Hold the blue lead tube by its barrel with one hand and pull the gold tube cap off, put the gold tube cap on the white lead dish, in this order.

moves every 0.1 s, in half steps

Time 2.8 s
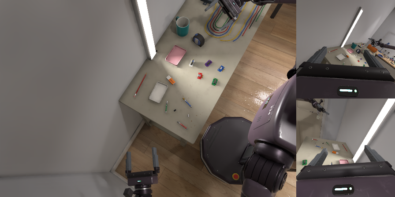C570 R551722424420509441443457570110e664685408 L464713269492507599592462510110e545719184

R504498497 L503498499
R501502494 L497508501
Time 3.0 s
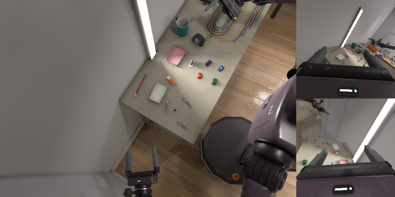C570 R551721424420509441443457570110e664685408 L464713269493507599592462510110e545719184

R498508486501500498491 L490522506497498501491
R494512479502500496500 L496536518493496501500
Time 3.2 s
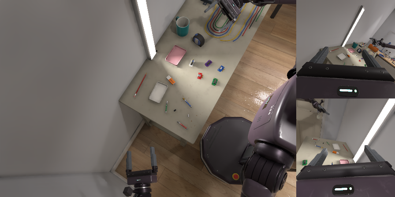C570 R550723422420510441443458570108e664685408 L462716270491509599592463511101e544719184

R493516474503500495482 L507548530490494502492
R493520470503500493500 L526556544488492503500
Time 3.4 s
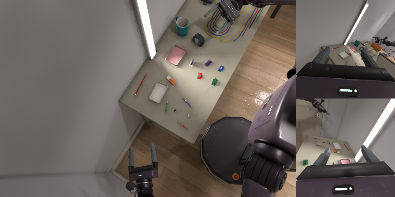C570 R549725419420512441442458570092e664684408 L463723274489513599592464515093e545720184

R492524463505500489491 L544558552483492503491
R487528458506502487500 L557556557479490503500
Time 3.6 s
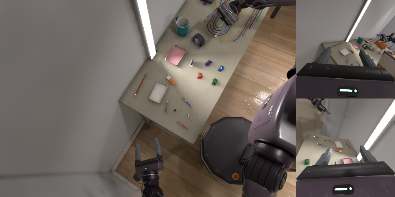C570 R548727416421516441440459569083e664683408 L467728279487518597592466519084e549723185

R483532452507502486491 L562554559478486505492
R481534448507502481500 L567552559476486504500
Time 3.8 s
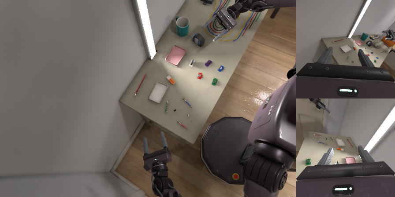C570 R545732409422523442438462569074e664683408 L476735288480528594591470529076e554725185

R480536446508502479491 L570548558474486503491
R480538446509502478500 L570548558473486505500
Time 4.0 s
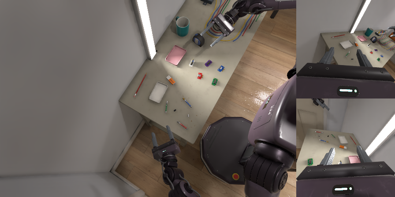C570 R542737403423531444436465568065e664685408 L483741295474537589590474536067e557727185

R482538447509502478490 L570546558473486505491
R482536447509500478500 L570546558474486503500
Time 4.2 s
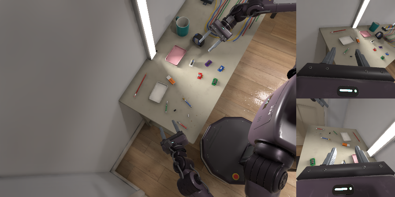C570 R540741398426540445433468567055e663690408 L491746302469546583588480543058e558727185

R482536447510500478491 L569544556474486503492
R481536448510500480500 L569544556476486504500e473530527
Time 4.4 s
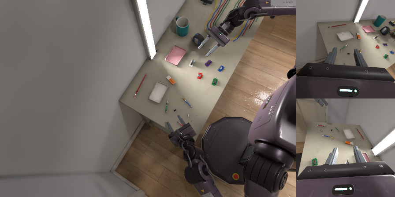C570 R538744393429546447431470566046e661697408 L497750307466552578586484548050e555728187

R482532454507502481491 L567546555478486505491e486554547
R486526460505502485500 L560542549480488504500e501558552
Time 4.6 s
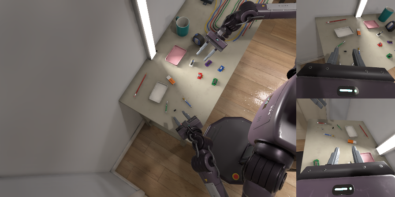C570 R536748388432552448430474566037e658703409 L504755313460558571583490554041e554734191

R493520470504500491500 L551534538486492502500e516548545
R494514475503500493500 L542530532488494501500e523540540
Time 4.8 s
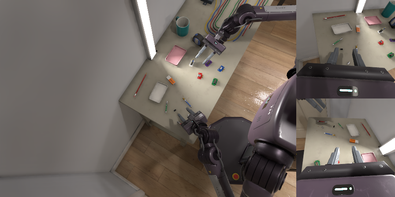C570 R535751385434556449429475566037e656706409 L509759318458562566582494558041e556739196

R492514476503500493491 L540528533490496502491e500530536
R491514478503500493500 L537530534490496502500
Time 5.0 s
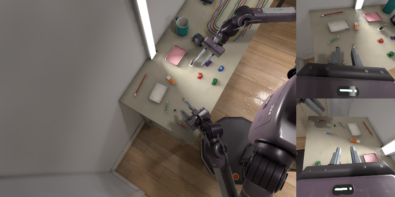C570 R534753382436559450428476565028e653708409 L515763323456564562580497559032e556743200

R491516478503502495500 L533534532491496500500
R491514478503502495500 L531536528496496500500
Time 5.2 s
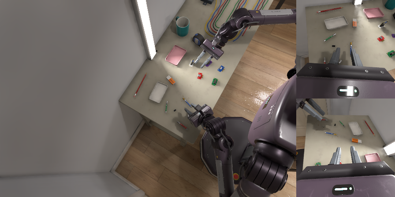C570 R533754380437560451428477565028e652710409 L517766326455566560580499560032e549745205

R493514477503500495500 L528536525497498501500e446508547
R495512478502500496500 L521534521e459504534
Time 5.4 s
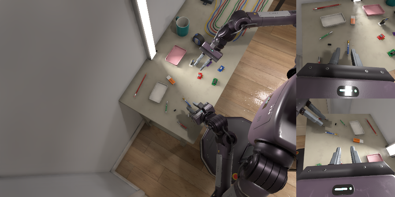C570 R532757377438562452427478565028e650712409 L521771330454567559579500561032e542746210

R495510482501500498500 L510528516e472500522
R497506488 L505516509e484498510
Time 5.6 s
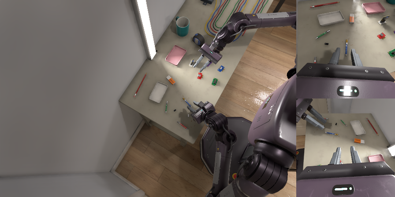C570 R531758376439563452427479565028e649713409 L521774332454567559579500561032e539746213

R499500493 L502506501
hold
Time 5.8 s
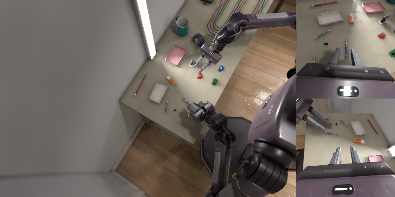C570 R531758375439563452427479565028e648714408 L521775332454567559579500561032e538745213

hold
L503498499
hold
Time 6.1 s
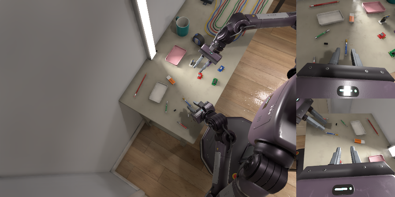C570 R531758375439563452427479565028e648714408 L521774332455567559579500561032e538745213

hold
R502498496
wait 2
L497506507e490498506
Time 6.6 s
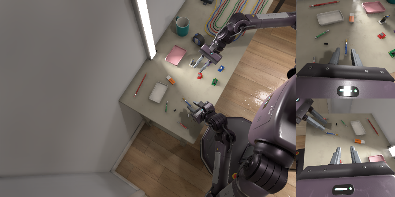C570 R531758375439563452427479565028e648714408 L521774332455567559579500561032e538745213

L490516515e479496512
L487524518e478498514
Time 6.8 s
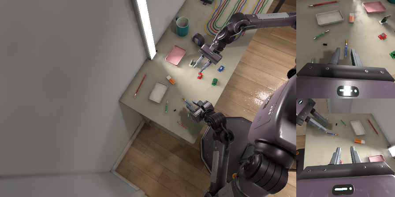C570 R531758375439563452427479565028e648714408 L520776333454567559579500561032e536745214

L489530519502500501500e483498516
L492528516e491502514
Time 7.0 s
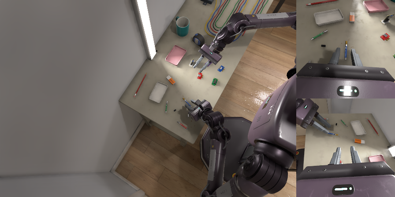C570 R531758375439563452427479565028e648714408 L518780336454567559579500561032e534745216

L496526509
L498520504
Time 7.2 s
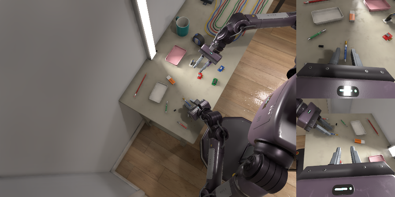C570 R531758375439563452427479565028e648714409 L518782338454566559579500561032e534745217

L500514500
L501508498
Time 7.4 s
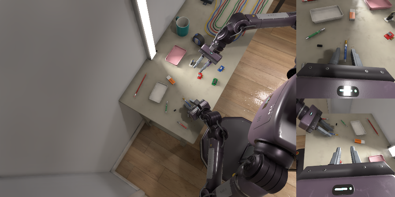C570 R531758375439563452427479565028e648714409 L518785338454566559579500561032e534745217

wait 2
L501500498500500500468
hold
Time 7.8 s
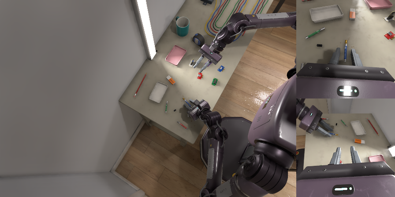C570 R531758375439563452427479565028e648714409 L518785338454566559579500561032e534745217

hold
hold
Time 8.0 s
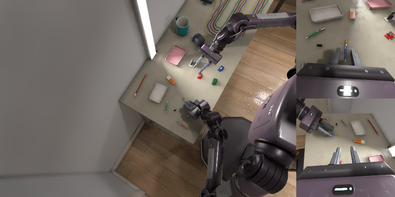C570 R531758375439563452427479565028e648714409 L518785338454566559579500561022e534745217

hold
hold
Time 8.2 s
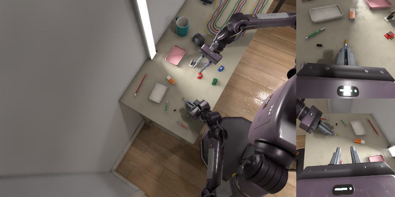C570 R531758375439563452427479565028e648714409 L518785338454566559579500561006e534745217

hold
hold
hold
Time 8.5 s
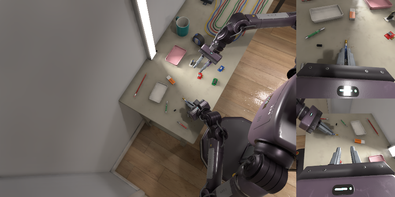C570 R531758375439563452427479565028e648714409 L518785338454566559579500561006e534745217

hold
R500500491 L501488498500504500500
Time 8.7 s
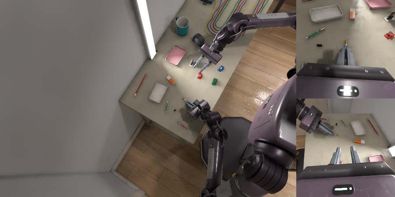C570 R531758375439563452427479565028e648714409 L518785338455566559579500561006e534745217

R496502485501496498500 L501478498499508502500
R494502479501494498500 L503472499500518504500
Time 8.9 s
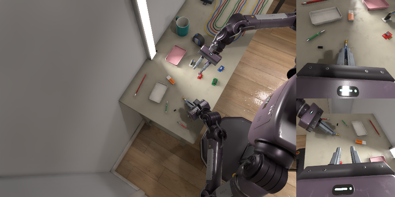C570 R531758374440563451426479564028e647715408 L518783338456566560581501559006e533745216

R492502476500492500500 L502472501500528504500
R492506471500490500500 L503474499499532506500
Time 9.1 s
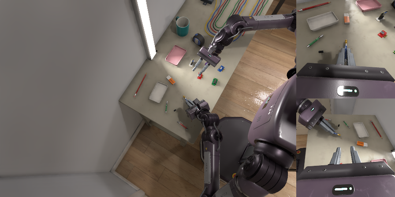C570 R529759371442563449424479561028e645716408 L517779339462565566588503547006e533742213

R489508468500488500500 L504478497499534506500
R487506467500484500500 L504480500499536506500
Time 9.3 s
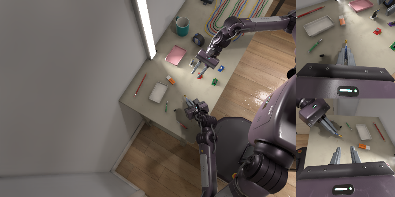C570 R528760367445563446421479557028e642718408 L518777339469565570593506535006e531740210

R489508463500482500500 L503480499499536506500
R488508465500482500500 L501480498499534506500
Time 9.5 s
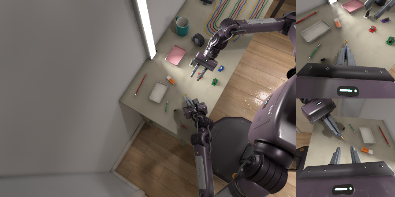C570 R526761363449563442417479551028e638720408 L518775339477564573597509522006e528737209

R488508465500484500500 L503480499499534506500
R489506468500486500500 L503482499499534506500
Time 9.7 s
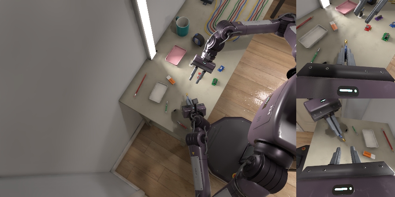C570 R525762360452563439414480546028e633722407 L518773339485564575599511509006e525734208

R492506471500486500500 L501482498499534506500
R493504474502488501500 L503480499499534506500
